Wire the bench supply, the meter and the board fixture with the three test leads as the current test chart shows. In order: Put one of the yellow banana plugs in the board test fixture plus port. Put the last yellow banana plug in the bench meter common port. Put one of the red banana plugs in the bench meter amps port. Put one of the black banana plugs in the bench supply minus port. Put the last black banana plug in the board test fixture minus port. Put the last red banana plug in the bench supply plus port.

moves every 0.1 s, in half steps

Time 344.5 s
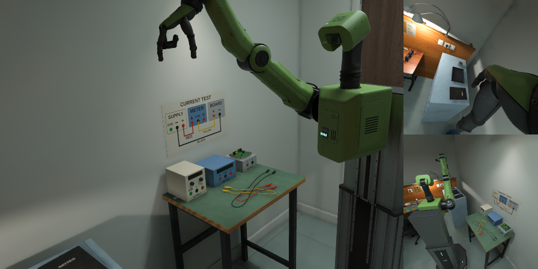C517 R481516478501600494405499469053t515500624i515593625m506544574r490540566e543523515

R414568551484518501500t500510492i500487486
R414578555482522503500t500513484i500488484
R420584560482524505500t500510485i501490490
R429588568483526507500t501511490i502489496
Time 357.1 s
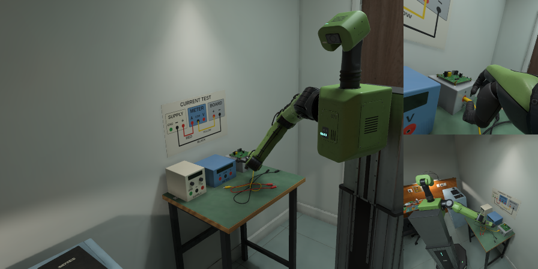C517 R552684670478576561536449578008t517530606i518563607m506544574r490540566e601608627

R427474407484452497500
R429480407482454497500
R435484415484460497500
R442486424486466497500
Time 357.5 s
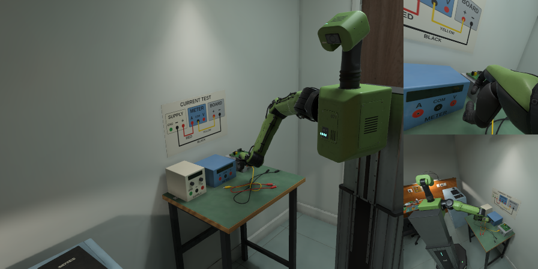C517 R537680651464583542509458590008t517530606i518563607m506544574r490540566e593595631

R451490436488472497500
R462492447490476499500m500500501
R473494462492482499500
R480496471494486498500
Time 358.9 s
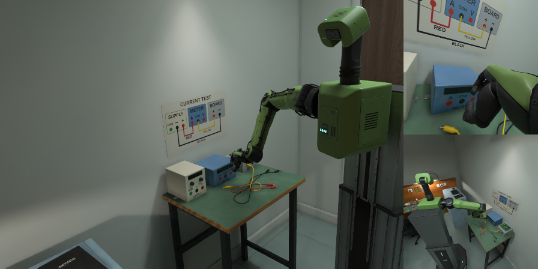C517 R529674639459586529492465593008t517530606i518563607m506544574r490540566e584584631

R500474500e500474500
R500490500
hold
hold
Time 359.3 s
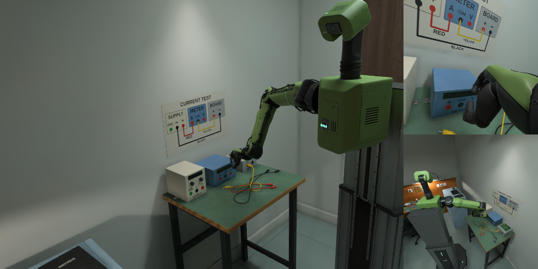C517 R529671639459587529493465593008t517530606i518563607m506544574r490540566e584581631

hold
hold
R496516498496500494500
R494536498491498491500
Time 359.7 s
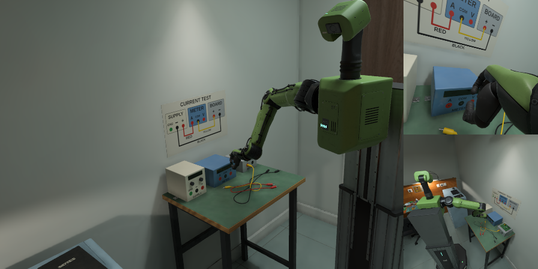C517 R528673639461588527492467594008t517530606i518563607m506544574r490540566e586583631

R496558502481496491500
R501570508472492496500
R507574510466492501500
R509568509466490503500
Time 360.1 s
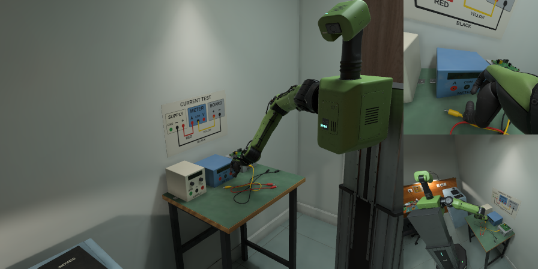C517 R529687640463592507486487598008t517530606i518563607m506544575r490540566e594591630

R509554507468492502500
R505540508474492504500
R504528504480496504500
R500518502486496503500
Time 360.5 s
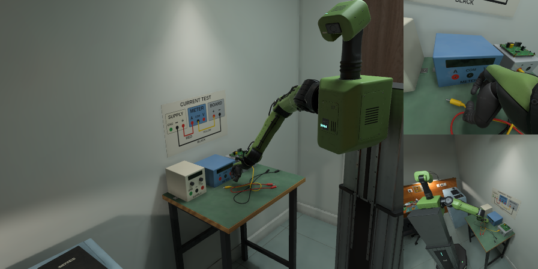C517 R529695641460591489482504598008t517530606i518563607m506544575r490540566e598594629

R500508500
hold
R500500498500500500500
hold
R498502500
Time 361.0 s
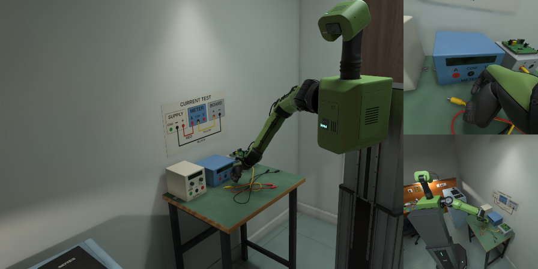C517 R529696640460591487481505598008t517530606i518563607m506544575r490540566e598594629

R486510501502500502500
R472522500504498502500
R470534496
R473540494502500500500
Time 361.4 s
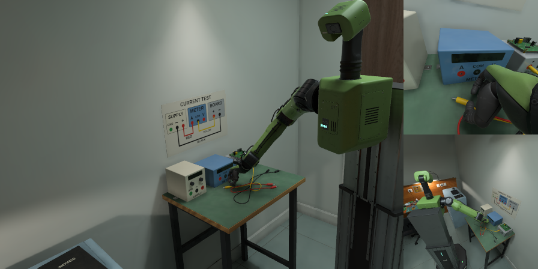C517 R525701640460591489480503598008t517530606i518563607m506544575r490540566e601603625

R483536493502500498500
R490526495
R496514498
hold
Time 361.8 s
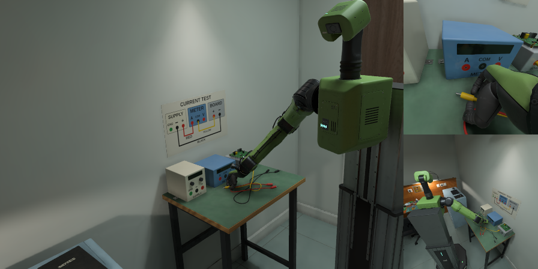C517 R523706640461591489480503598008t517530606i518563607m506544575r490540566e601612620

hold
hold
R500496498t500505500i500495500
hold
R500496498i500495500
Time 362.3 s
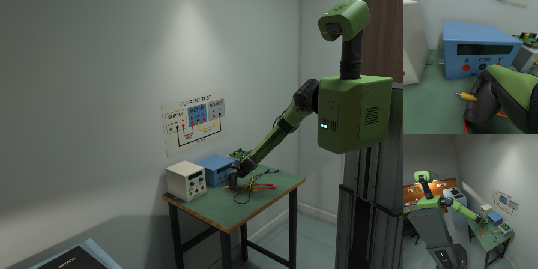C517 R523706639461591489480503598003t517534606i518560608m507544575r490540566e601612620

Ri500495500
Rt500498500i500499500
R502498500t501502498i501496498m500500499r500501499
R502486502t501506496i501493496m500500497r500500497
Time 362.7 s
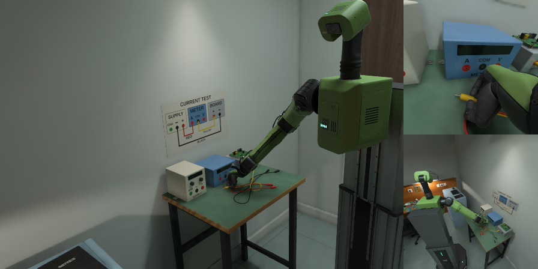C517 R523706639461591489480503598002t517534606i518557608m507544574r490540566e601612621

R504472502502502502500t501509495i502491495r500500497
R506462504506510502500m500500497r500500497
R510458505512522501500t500507497i501493496m500500497r500500497
R514460519520534500500t500504499i500495498m500500497r500500497
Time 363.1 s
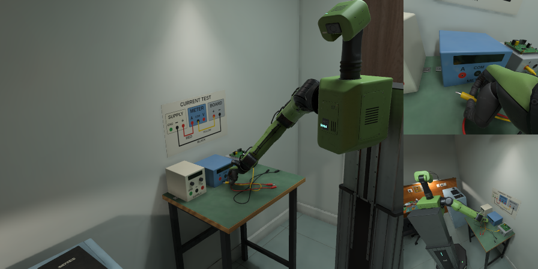C517 R524699640459591496487498599001t518535606i519557608m507544570r490540562e600605624

R515466533526544500500m500500497r500501497
R513484539524552498500t501506498i501494497m500500497r500501497
R513498535520556496500t501508497i502492496m500500497r500501497
R512510523514558495500t501509496i502491495m500500497r500501498
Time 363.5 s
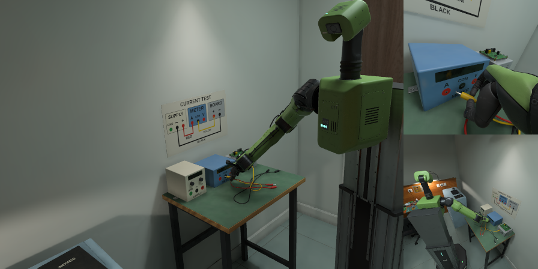C517 R527695649464590525522482596001t518535606i519557608m507544566r490541558e598613619

R509512513510558495500m500500497
R506510506508554495500t501510495i501490494m500501498r500501499
R504506500506546498500t501509496i501491495m500501498r500501499
R502504498504538498500t500506497i501494497r500501499
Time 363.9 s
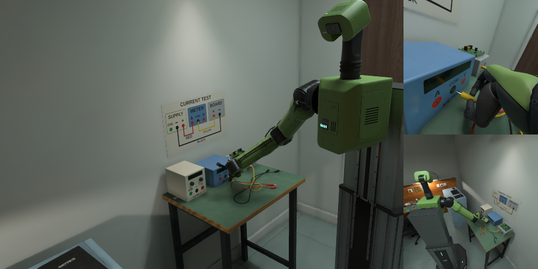C517 R529697651479589540555477580001t518535606i518557608m507545563r490543556e589624609

R500502498502532498500t500505497
R498500500502524498500t500505498
R500498498502516498500
R500498500500508498500t501505498
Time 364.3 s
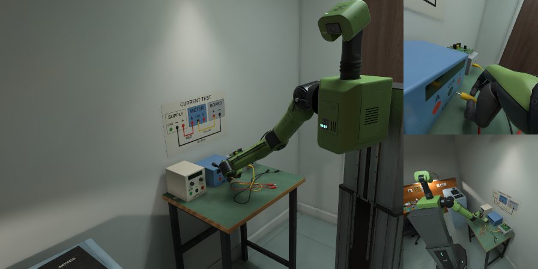C517 R529698651488589544568475569001t517534606i518556608m507545563r490543556e582627604

hold
hold
R500498500500500500500
R498498500500502498500
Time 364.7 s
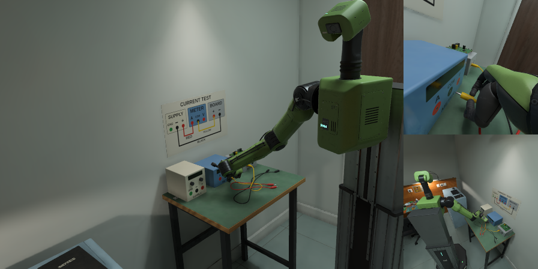C517 R529698651489589544569475568001t517534607i518556608m507545563r490543556e581627603

R494500502495506488500
R492500503490510479500
R492500505491508483500
R492500505
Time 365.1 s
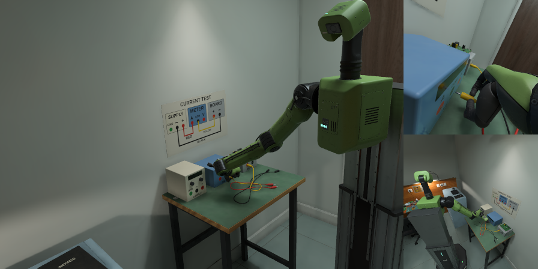C517 R528698651501592540570471566001t518534607i518556608m507545563r490543556e574627600

R496500506
R496498506500500502500
R494498506
R492500505
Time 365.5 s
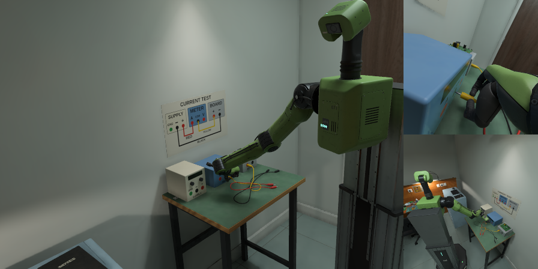C517 R528698653501592539570472566001t518534607i518556608m507545563r490543556e572627600

R492500505500500500500
R494500504500500502500
R494498504
Rt501506497
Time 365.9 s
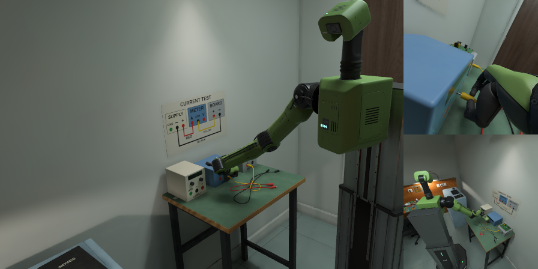C517 R527698653500592539570473566001t517534606i518556608m507545563r490543556e571626600

Rt501508497i501493496
Rt502509496i502492495
Rt502511494i502489493m500500501r500500501
R494500506498500500500t503518490i504483489
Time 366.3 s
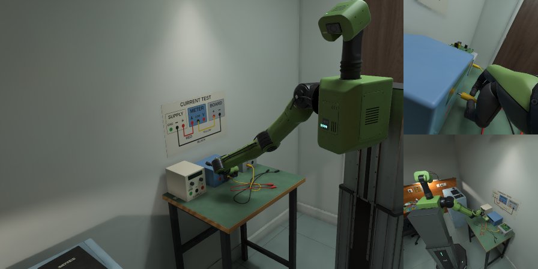C517 R526698653500592539570473566001t517535606i518557608m507545563r490543556e571626600

R491500509t504522486i505480485
R487500511498500502500i505479485
R489500509t504522486
R489498511m500500499r500500499
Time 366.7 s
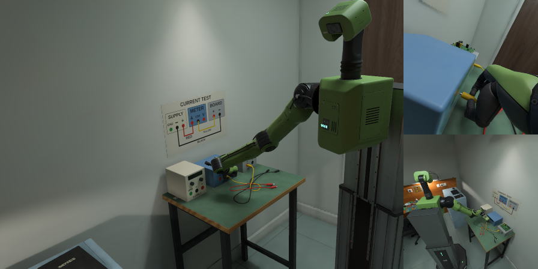C517 R525698654499593537571474566000t517535606i518557609m507545563r490543556e570626599

R487498513498498502500i505479484
R483498513
R481498514498500504500
R485498513
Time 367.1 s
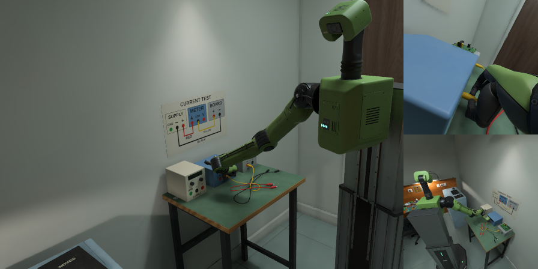C517 R524698655498593536571476566000t515536606i518557609m507545562r490543556e568625599

R485498511
R485498513
hold
hold
hold
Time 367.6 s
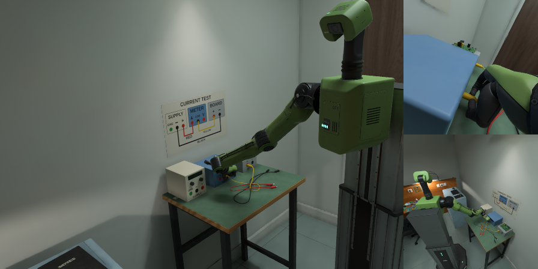C517 R524698656498593536571476566000t515536606i518557609m507545562r490543556e567625598

R494498504502498500500t503511494i503488493
R502500498502498498500t501500500i500499500
R504500498t500498500i500501500
R502500498500500498500t500497501i500503500
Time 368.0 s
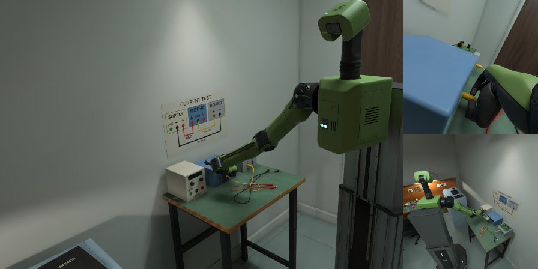C517 R524698655498593537570475566002t515534606i518558609m507545562r490543556e569625599

Rt499496500i499503499
Rt500495500i499506499m500499503r500499502
Rt501498500m500499507r500498506
R500498498t502500500i500502499m500498507r500497507
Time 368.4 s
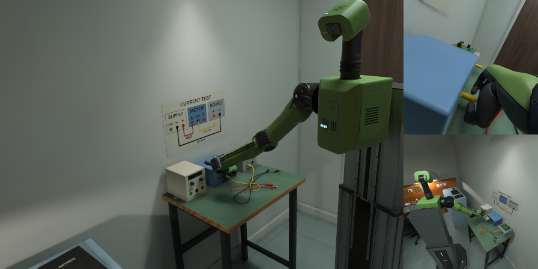C517 R524698655499593537570475566009t515530606i518564608m507544567r490541560e569626599

R505488490504500498500t502501500m500500506r500498506
R512478479506498494500i500499500m500500505r500500504
R518468473505488484500r500500503
R524464470500476474500
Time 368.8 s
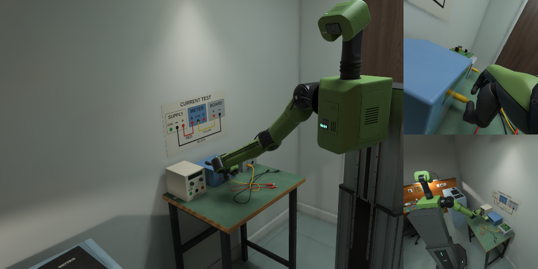C517 R527693651503592540564468570008t517531606i518564608m507543573r490540565e574626601

R536462469497466464500
R552466466497458456500
R571476464494454452500m499500501
R587490463492454452500
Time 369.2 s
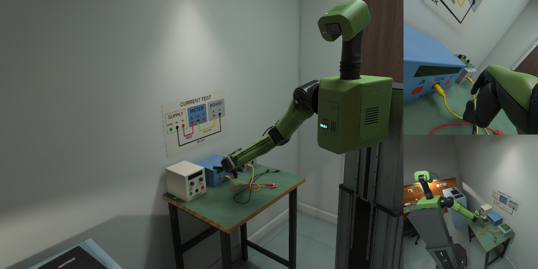C517 R540687644519590540528456585007t517531606i518564608m506543574r490540566e587623610

R601500462490456451500
R607502462488458451500
R613502459484458451500
R615500457482460451500
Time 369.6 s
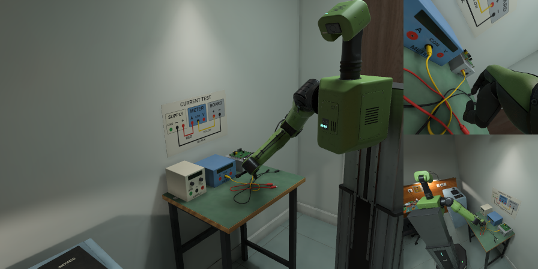C517 R563686636537584541486462591007t517531606i518564608m506543574r490540566e604616617

R611496457482466453500
R601494460483472457500
R586496465483476463500
R570496473486482469500
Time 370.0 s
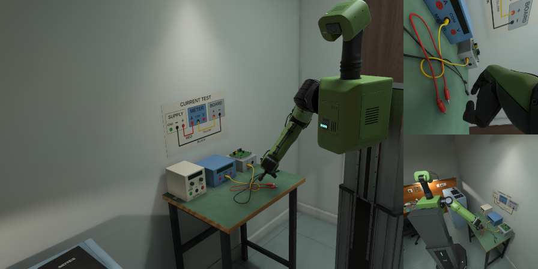C517 R583684628552576540459481589007t517531606i518564608m506543574r490540566e616608622

R553496480490488477500
R537496485493492483500
R519498490
hold
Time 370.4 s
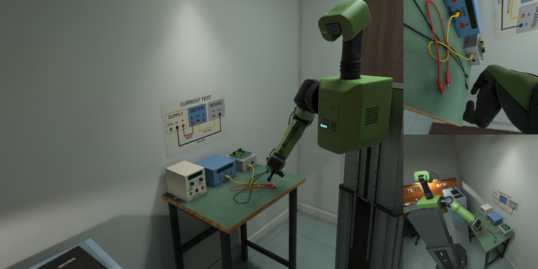C517 R590683626557572540453489587007t517531606i518564608m506543574r490540566e620606622

hold
hold
B500500496
B502500484
B504500466
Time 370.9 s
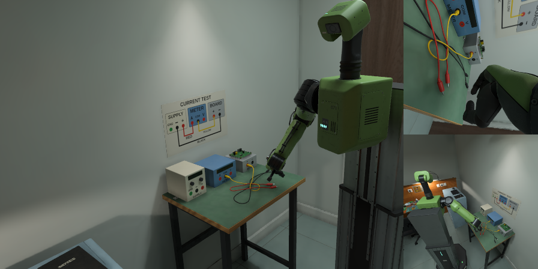C517 R591683626558572539454489588007t517531606i518564608m506543574r490540566e622606622

R502500500 B505500449
R502500500 B506500438
R504500500 B507500432
B507500432
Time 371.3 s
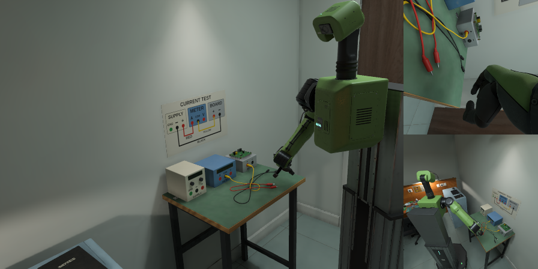C517 R608683631563572528470489595007t517531606i518564608m506543574r490540566e637606622

B506500437
B505500448
B503500463
R498500500 B502500481
